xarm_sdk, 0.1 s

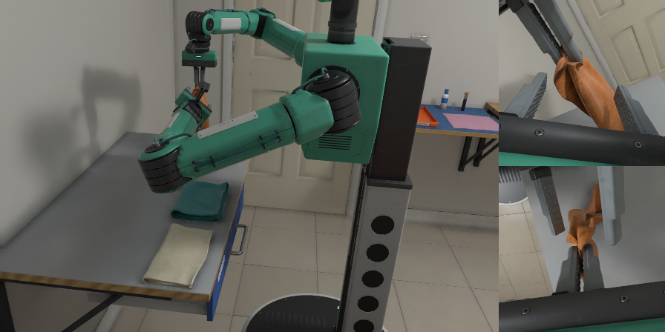R 488 -227 1128, 0 0 -100, 100 8 0, 5. L 488 -205 1092, 7 -100 -1, -77 -5 -64, 80. Base. Camera 155 1264 1523, 9 -91 -41, -99 -12 4
right.set_servo_cartesian([487.9, -226.7, 1127.7, 179.8, 0.0, 94.4])
right.set_gripper_position(40)
left.set_servo_cartesian([488.3, -205.3, 1092.3, -90.6, -50.5, -175.4])
left.set_gripper_position(619)
base.move(0.0, 0.0, 0.0)

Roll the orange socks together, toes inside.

right.set_servo_cartesian([485.0, -209.6, 1127.8, 179.8, -0.2, 94.3])
right.set_gripper_position(21)
left.set_servo_cartesian([488.4, -205.2, 1092.7, -90.7, -50.5, -175.3])
left.set_gripper_position(310)
base.move(-0.1, 0.1, 0.0)
